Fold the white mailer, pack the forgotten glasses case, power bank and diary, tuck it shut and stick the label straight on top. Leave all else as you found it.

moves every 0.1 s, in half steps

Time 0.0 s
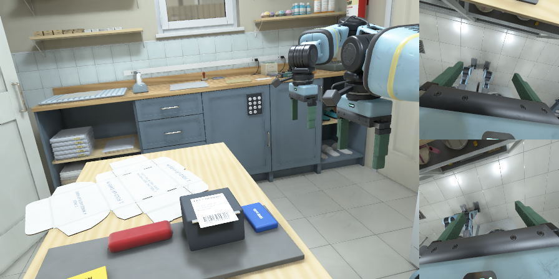C518 R569570493500600500482500598110e626500542 L573565402501600500483500598110e592521328

hold
hold
B501497500
B503494500
B505492500
B506490500
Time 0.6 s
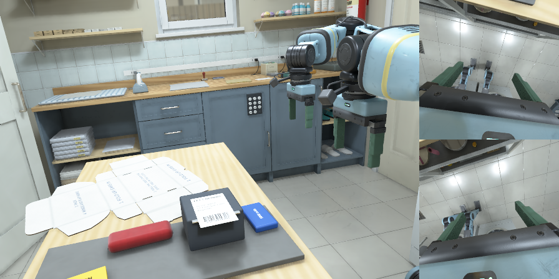C518 R567570496500600500482500598110e625500544 L571565404501600500483500598110e591521330

B507487500
B508484501
B509482501
B510480500
B512478500
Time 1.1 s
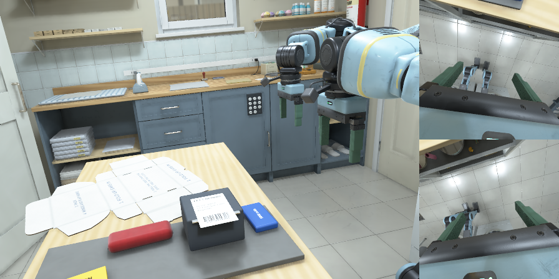C518 R560570504500600500482500598110e619500552 L564565412501600500482500598110e585521338

B513475501
B514473501
B515471500
B516470500
B516469501
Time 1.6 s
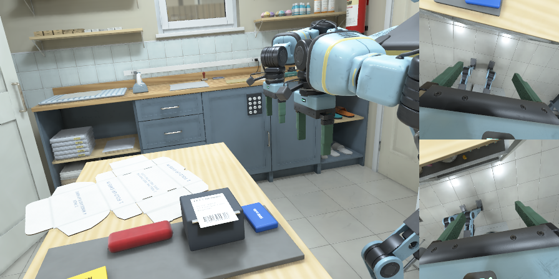C518 R549570517500600500482500598110e608500565 L554565426501600500482500598110e575521351

B517466501
B518465501
B519464501
B520463501
B520462501
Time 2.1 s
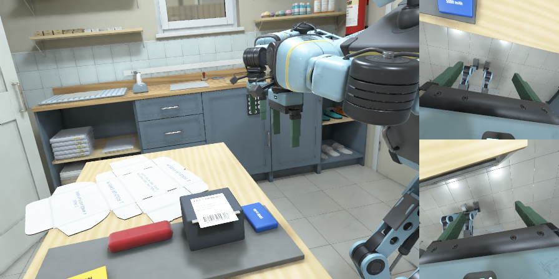C518 R536570534500600500482500598110e595500582 L540565443501600500482500598110e562521368

B520461501
B520460500
B521459500
B521460501
B521460501
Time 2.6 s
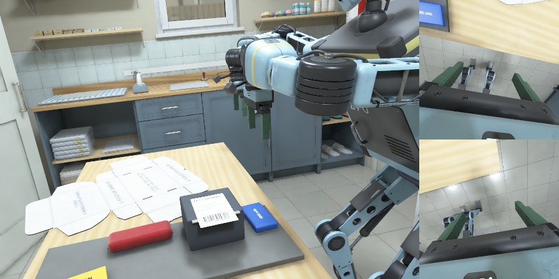C518 R521570554500600500481500598110e580500601 L525565462501600500482500598110e548521387

B521460501
B521460501
B521461501
B520462501
B520462501
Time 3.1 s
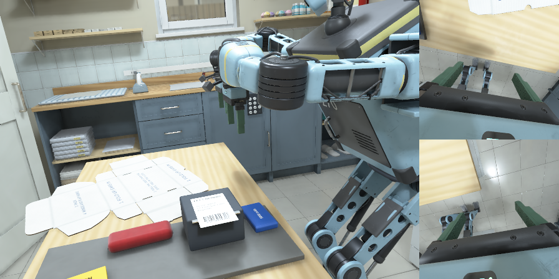C518 R505570572500600500481500598110e564500620 L511565481501600500481500598110e533521406

B519463501
B519464501
B518465500
B517467500
B516469501
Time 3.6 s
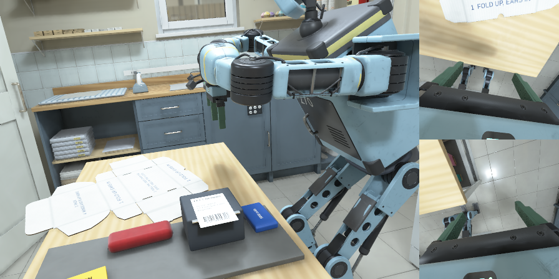C518 R492570589500600500481500598110e550500637 L497565497501600500481500598110e520521423

B516471501
B515472501
B514474500
B512476500
B511478500
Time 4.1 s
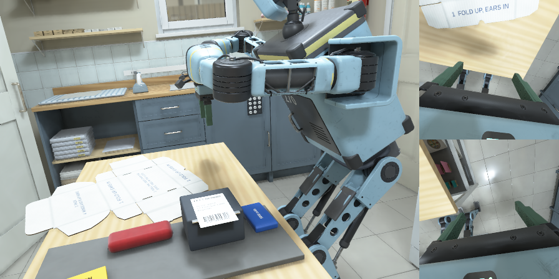C518 R482570601500600500481500598110e540500650 L487565510501600500481500598110e509521436

B510480501
B509483501
B508486500
B506488500
B505490500
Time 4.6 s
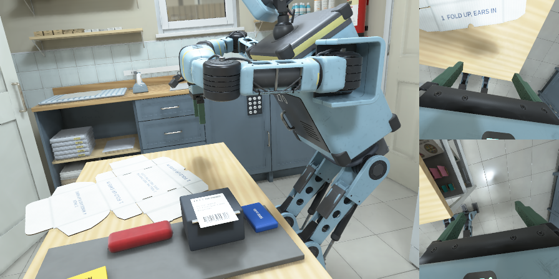C518 R476570608500600500481500598110e533500658 L482565517501600500481500598110e503521444

B504493500
B502496500
hold
hold
hold
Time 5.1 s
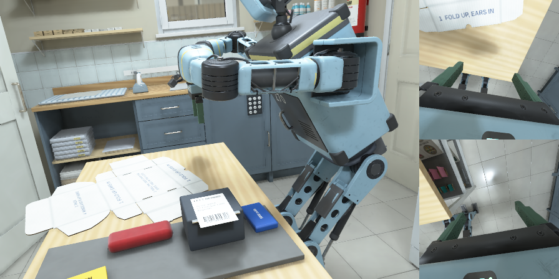C518 R475570610500600500481500598110e532500659 L481565518501600500481500598110e502521445

hold
hold
R519498525513504496460 L490500472498500500460
R540494550526508489460 L479500445496500501460
R552482562528512488460e528512514 L474500436496500501460
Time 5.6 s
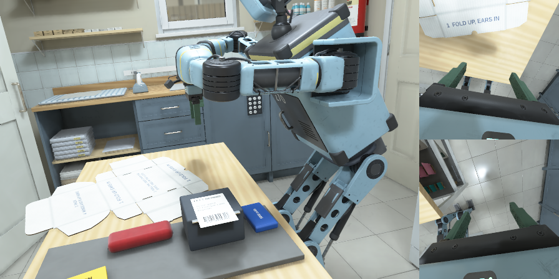C518 R481569616506599512484489598080e534500660 L478565511500600498481502598089e503521441

R560472567528516490460e542504516 L478500442498500502460
R553472554513520494460e555472508 L479500447498500502460
R537470525492520501460e567452499 L479498447496500501460
R523474497473520506460e570466502 L478500442496500499460
R502484470452520512470e565496509 L474500438496500501461
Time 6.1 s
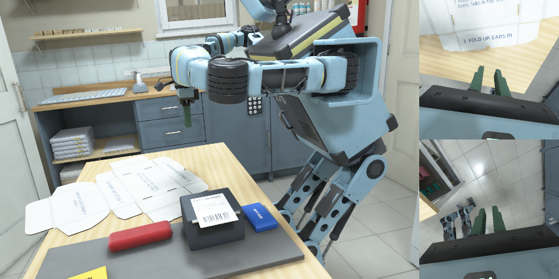C518 R491562623507600505501495600008e549494662 L472565495499600495481504598017e506521431

R481494447433518515500 L474498436496500501500
R463504428425514514500 L474500436496500501500
R447508414424510512500 L473500434496500501500
R433514398424506508500 L471500433494500501500
R426518389429502504500 L473500434
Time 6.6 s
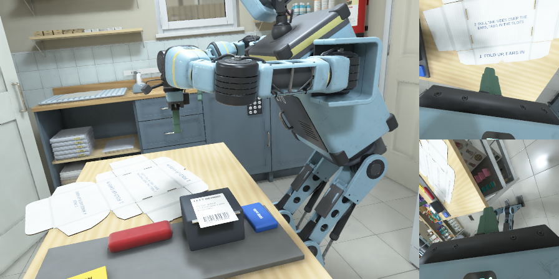C518 R477564601495580440509560579000e552507666 L465565478498600491481508598000e510520422

R425520387437498502500 L473500434496500501500
R427522387446496499500 L473500432496500501500
R431526386452494494500 L475502434496500501500
R437528388463492491500 L474504436496500501500
R439528389475490491500 L474508436496500501500
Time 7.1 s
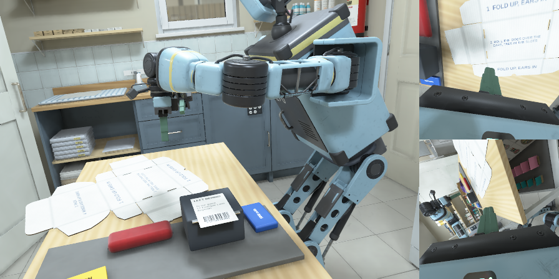C518 R458571570502546411510588546000e527540660 L457566460497599488481511597000e515520415

R439530387487488488500 L474512436496500501500
R441532387502486488500 L474520438496500501500
R444534389517484490500 L476524442496500501500
R448536392537480495500e391494380 L478528442496500501500
R453538401555478499500 L477532444496500501500
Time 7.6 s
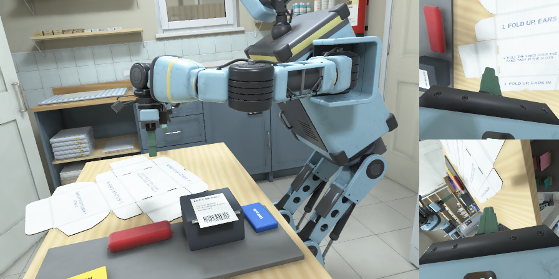C518 R443580540520558421509579560000e498555632 L451572443496599484481515597000e517522411

R460536420566478507500 L477538444
R469538443573480512500 L477540444498498502500
R476536468574484516500 L479540445496498501500
R480532483576484520500 L479538447496500501500
R480526495575484524500e473440399 L477540446496500501500
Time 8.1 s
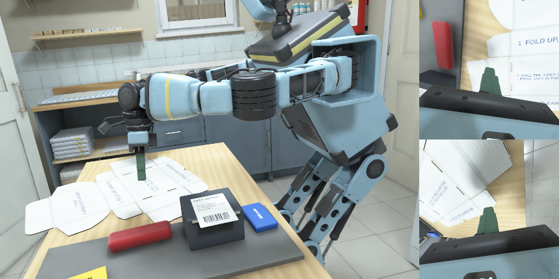C518 R436590529519596480488523597000e480540599 L445583428495598481480518596000e518527409

R479518503569486526500e482444407 L477540446496500501500
R481510509556490522500e494462426 L479540447
R487502508538494517500 L480534453497500504500
R493500505521496509500 L488522472498500502500
L495504491
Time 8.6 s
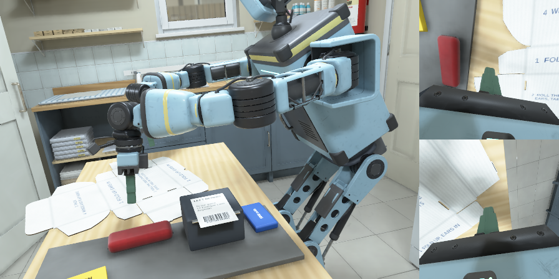C518 R432591530505598519480482596000e477531581 L440591417495598479480520596000e518531411

R500500500500500500500
hold
hold
hold
hold
R502520502 L502520500
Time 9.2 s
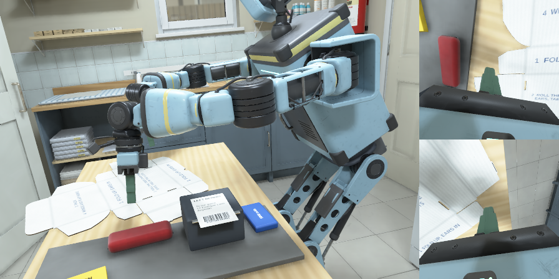C518 R432591530505598518480483597000e477531581 L440591417494597478480520596000e518531411

R501538504 L506538501
R501548504 L508548501
R500544502 L506544501502500500500
R502538502 L506538501
R500526502 L502526500
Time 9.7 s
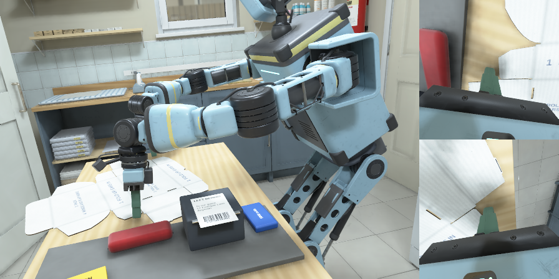C518 R432603531505598518480483596000e478537581 L442602417494598479480519596000e519536410

R500514500 L500512500
L500504500
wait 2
R500502500 L500502500
R500504500 L500504502
R498506498 L500506502
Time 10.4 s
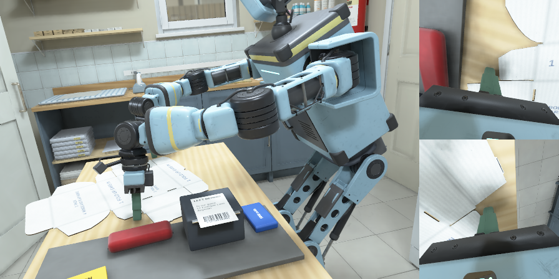C518 R432604531505598518480483597000e478538581 L442603417494598479480519596000e519537410

R499508496 L501510504
R497508492 L501510508
R496510487 L502512512
R506510489496500501500 L508512517
R523510493492500501500 L515514520505502497500
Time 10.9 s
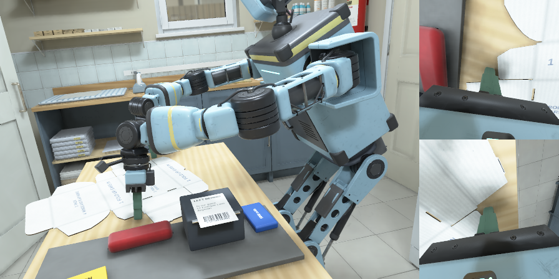C518 R433604530504598518481483597000e478538580 L443603418493597478479520596000e519537410

R550510503488498500500 L527514522508502497500
R577508513486498500500 L541514526510500497500
R590506520486500500500 L551514527511500495500
R592504523490500497500 L551514525511502493500
R590504520 L549516525511502493500
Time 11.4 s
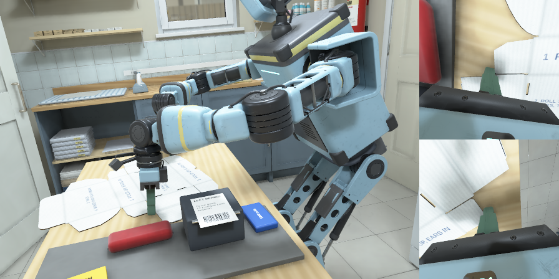C518 R452604534501600507481494598000e480542600 L451604423493599486480513597000e525537404

R588504518 L549516525511500493500
R588504518 L553516525511500493500
R586504518 L553514527511502493500
R586504518 L553514529
R586504518503500494500 L553514529
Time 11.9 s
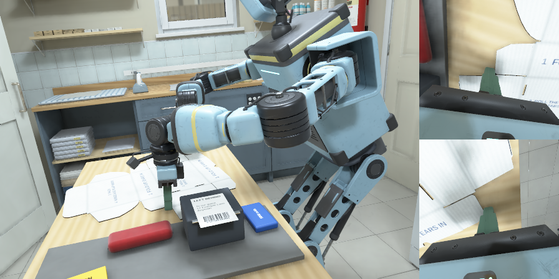C518 R475604538501600507481494598000e483544611 L462604429494600492480506598000e532538397

R586502518505500493500 L553514529503500494500
R585500516512500489500 L553512529
R583500513514500488500 L551512529
R581498511514500488500 L547514529
R571498510512500487500 L541512526
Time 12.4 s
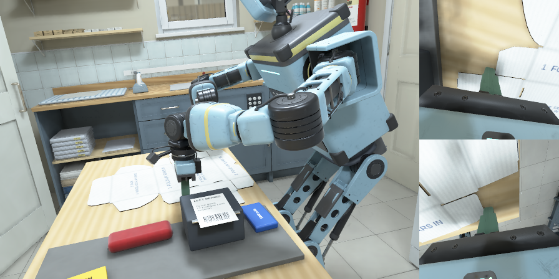C518 R497603543510598517480485597000e484548611 L473604435495600493480506598000e537538394

R554498507509500491500 L535514523502502498500
R532498502505500495500 L524512515
R512500498 L515512508503500496500
R501504496
R496506497 L505510505
hold
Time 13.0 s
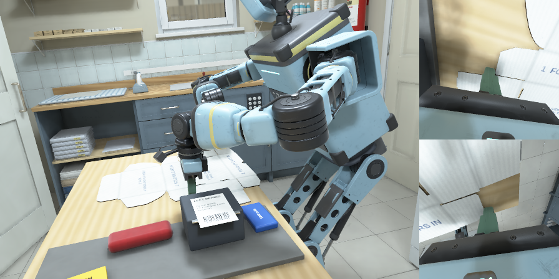C518 R503603544513597520479483596000e484549609 L477604437495600494480505598000e538538393

hold
R501498504 L500502498
R505488509e495476509 L497490492
R505460511e489452509 L495462489
R501434506e487442504 L497436494
R497420495e485428492 L503420505
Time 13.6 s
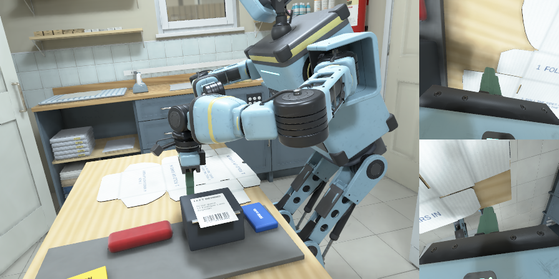C518 R505595545513597520479483596000e483541611 L476596435496600494480505598000e539535392

R490424485e484430484 L510424514
R492450487 L507452511
L503484505
hold
R500502500
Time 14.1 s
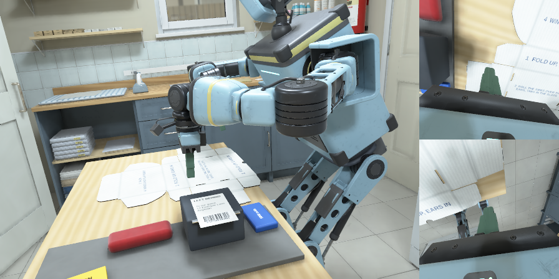C518 R503584543513597520479483596000e480532609 L477585437496600494481505598000e538531391

hold
hold
B498498502
B493493507
B486486513
B480479520
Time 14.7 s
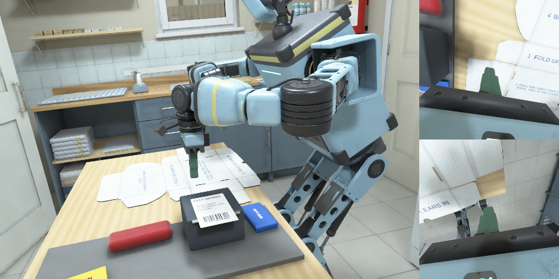C518 R505584545513597520477483596000e481532610 L481586438497600495479505598000e543531394

B474473526
B471469530
B469466531
B468466532
B470468530
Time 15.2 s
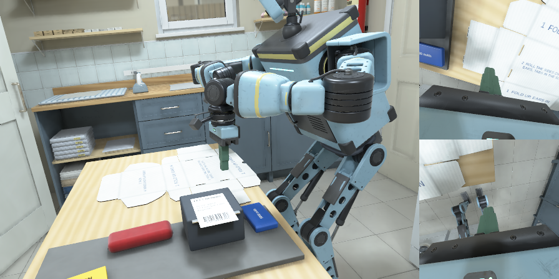C518 R515584555511597521467483593000e484532617 L503585447497600494468505595000e570531409

B473471527
B478476523
B484483517
B491490510
L499502496500500500500
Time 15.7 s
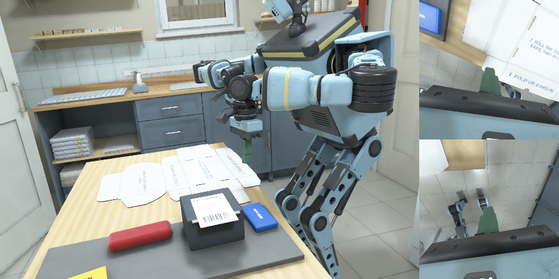C518 R522584564509597522460483590000e486532622 L518585454497600494461505592000e587531422

hold
L498502498
hold
hold
hold
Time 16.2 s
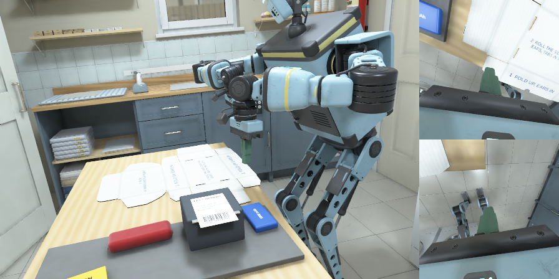C518 R521584563509597522460483590000e486532622 L517585454497600493461505592000e587531422

hold
R491506489495496505500 L514502514509490491540
R481512477488490513500 L532502533519476482540
R468516465483484520500 L551498553526464469540
R460518456479480523500 L563492567532454458540
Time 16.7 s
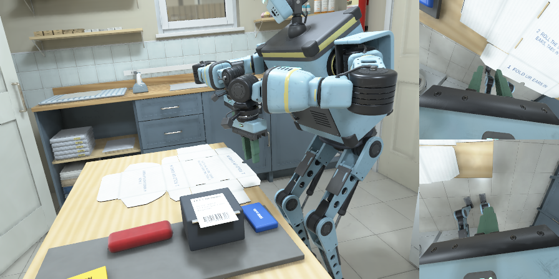C518 R517587559499599515455486588000e486532621 L524585461510599506447500585035e586532422

R458516450478478525500 L565486571533452450500
R458514450478476527500 L565480571532452446500
R458512450478476527500 L561476569526454443500e495512503
R460508450478474527500 L558474566522458440500e495510503
R462506452480474528500 L550470561521460438500e493512505
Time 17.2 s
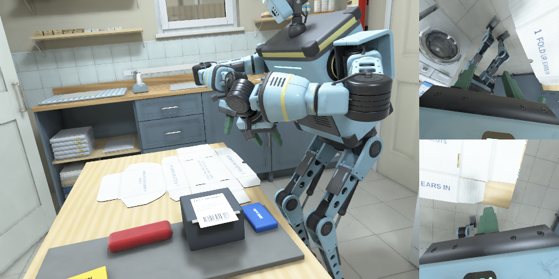C518 R506590545474596492439490579000e486533619 L541580479545579542419517556060e585536423

R464504455480474526500 L545466557517462434500e493516505
R466502457480472526500 L539466552513466431500e493516505
R467500457482470526500 L536466547511470431500
R469496457482470526500e501498506 L531462541510474429500
R471496458485470524500e501500506 L527462536508478426500
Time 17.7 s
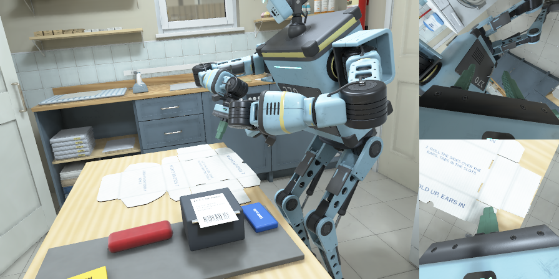C518 R497591533457584467423485562000e486534620 L551570493566535567430562535060e584541424

R473494460485470524500e500500512 L520462531506482426500
R475494464485470524500 L515462526504486424500
R474492466487470524500 L509462521504492424500
R478492467489468525500 L504466517504494424500
R480492467489468525500 L496468512504496424500e506516503
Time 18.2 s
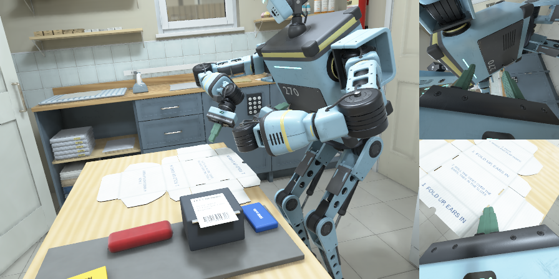C518 R490589523453568444413472540000e486535624 L555560500564485575484593533060e585546425

R480490469489468525500 L493468509505498422500e506512501
R482490471491468523500 L486470510506500424500e508514501
R485490474493466523500 L481474507506502424500e512516500
R487488476493466525500 L473478502506504424500e512514500
R487490478493466525500 L469484502508506424500e514512498
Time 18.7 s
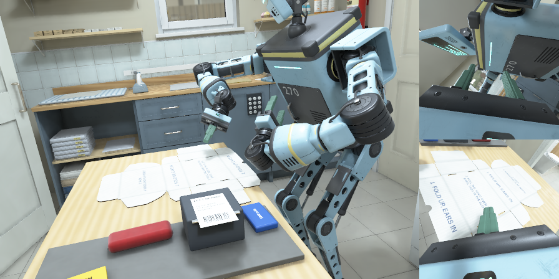C518 R485586516459553426412454515000e487535628 L550553502537443573550579537060e588550425

R489488480495466524500 L464488501510508425500e514510498
R488490482497466522500 L462492499510508425500e519508496
R490490483497466522500 L458496496512510425500e521506495
R492490485497466522500 L454500496512510425500e519502495
R491492489499466520500 L450506493514510425500e519498493
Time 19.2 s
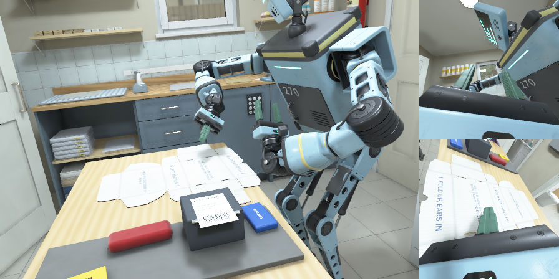C518 R483584511475543413423436490000e487532630 L539551501493424564591522536060e592552424

R491494491500466518500 L448510493516510426500e519494493
R493494491502468516500 L448514493516512426500e521492491
R495494493502468512500 L449518491518512428500e519488491
R497496494503470510500 L449524491520510428500e519488491
R495494495505470509500 L449528491520510426500e519484491
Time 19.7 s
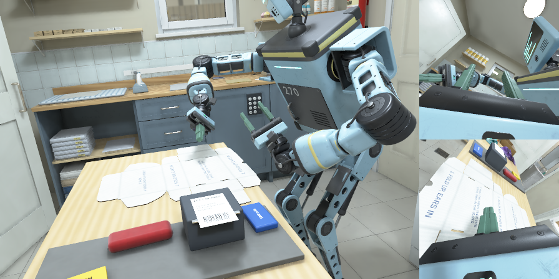C518 R481582509497542409440427468000e486526629 L525556499448435555585453524060e597549422

R496496497507468509500 L453532490522510426500e522480489
R494494497507468511500 L457534488524510429500e519478491
R494496499509468511500 L461538489524510429500e517476490
R494496501512468514500 L467540489524508429500e517472490
R492500501514466516500 L473542488526508429500e519472491
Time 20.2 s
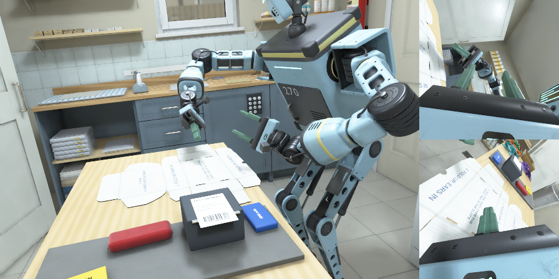C518 R479582509519550416460425446000e486517621 L514566496419470550536407502060e602543419

R490500497514466518500 L480542487526506429500e521470491
R489506492515468520500 L490546486526506427500e521466491
R489506488517470523500 L502546486524506429500
R491510481517470523500 L518550484520508426500
R492512469517472523500 L537556483516510426500
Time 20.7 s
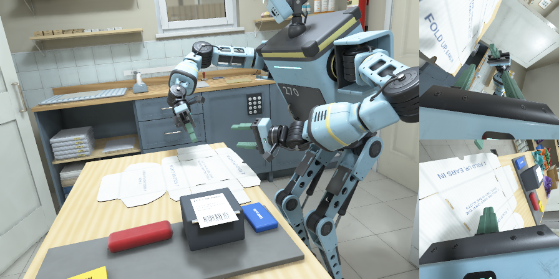C518 R476583506531567432493430429000e487510607 L513578493417515553469407479060e609534417

R502518454515474522500 L559568480510514427500
R512520445511478520500 L576572478506516430500
R515518452508484515500 L570560475502514444500
R511510465505490511500 L552542475499510460500
R506506483 L528524484499504478500
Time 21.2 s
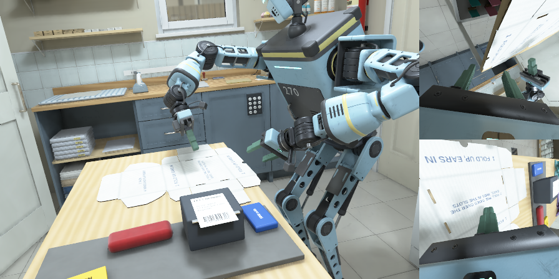C518 R478587494531578445518439423000e491511588 L530594486443553563422440480060e618527416

L509508495
R498500500500500500500
hold
hold
hold
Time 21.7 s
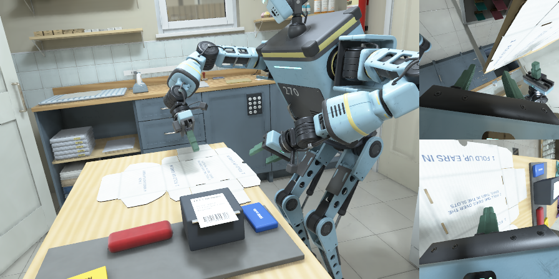C518 R478587493531578446519439423000e492511587 L531595486445555563421443480060e618527416

hold
R503528494 L501522506499500504500
R506554487500498500500 L502544514499500508500
R508564485 L502556516499500510500
R506552487 L500554514496500512500
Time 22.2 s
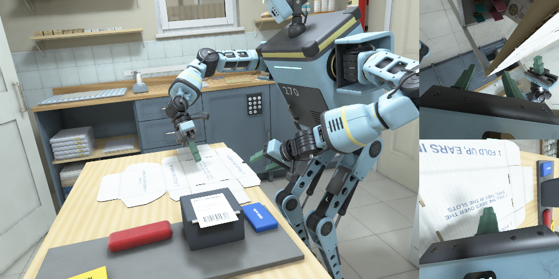C518 R480598491532578446519439423000e492518584 L531604489442552562424438481060e616533416

R505540493 L502552514497500510500
R502526498 L500548514499500510500
R500520500 L493538507
R500518500 L486528500500498502500
R500518500 L480520497
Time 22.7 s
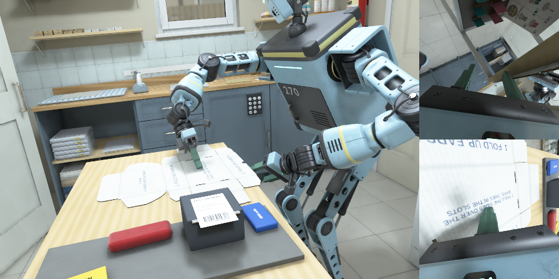C518 R480603490531578445520438424000e492523582 L530614491439550561428433482060e616546418

R500516500502498500500 L481512493
L489488494500500500500
R500514500502500500500 L498464500
L496450499501502496500
L486450496502502488500
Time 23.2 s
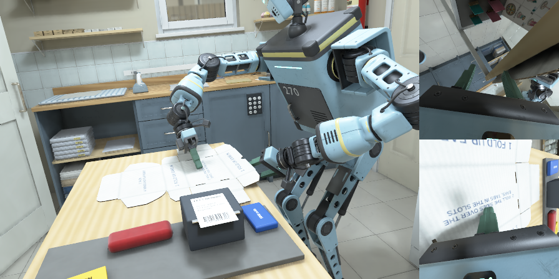C518 R480602490531578445520438424000e492524582 L528608490440551562426435482059e613541417

L478454495505500480500
L473456494506500475500
L469458494506502471500
L467462493509502467500
L465468491509500465500e461474507
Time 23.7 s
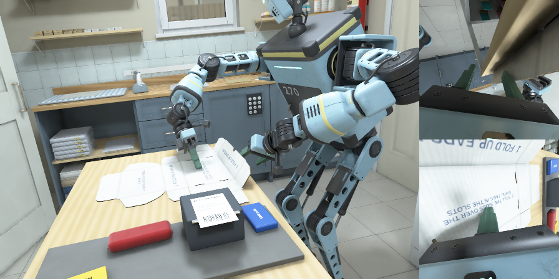C518 R480603490531578445520438424000e492524582 L521597489455560566412457478059e603525417

L461470491509500465500e458486508
L459478488509500465500e452496512
L457484488507500465500e448496513
L453494488507500467500
L451502487504500468500
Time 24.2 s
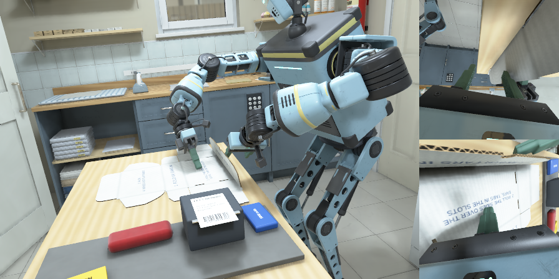C518 R480603490531578445520438424000e492524582 L511592486475567570403488477059e591523420

L449514487500500470500e434512525
L453526490496498473500e433516529
L463540491492498483500
L471548494491498493500
L478546495
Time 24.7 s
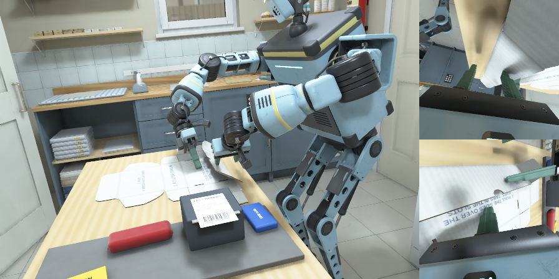C518 R479602490530578445520438424000e492524582 L503596484486573567403502477054e577525426

hold
L486538496497498495500
L488536496
hold
L492528497499498496500
